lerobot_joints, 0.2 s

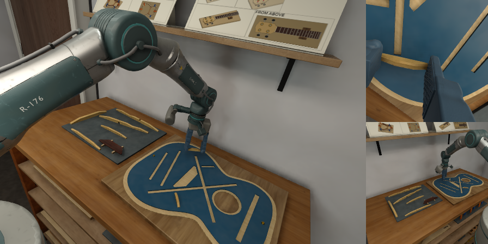R joints 12 55 69 4 58 -44, 699 -126 71, -3 7 -100, -49 87 8, 54. Torso joints 273. Base. Camera 88 -383 548, 79 39 -47, 51 -85 14
{"j1.pos": 11.9, "j2.pos": 55.0, "j3.pos": 69.1, "j4.pos": 4.0, "j5.pos": 58.4, "j6.pos": -43.8, "grip.pos": 60, "t1.pos": 272.6, "forward.pos": 0.0, "left.pos": 0.0, "turn_left.pos": 0.0}

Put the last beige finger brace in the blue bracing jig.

{"j1.pos": 15.6, "j2.pos": 55.4, "j3.pos": 69.0, "j4.pos": 2.5, "j5.pos": 57.9, "j6.pos": -51.2, "grip.pos": 57, "t1.pos": 272.5, "forward.pos": 0.0, "left.pos": -0.2, "turn_left.pos": 0.0}
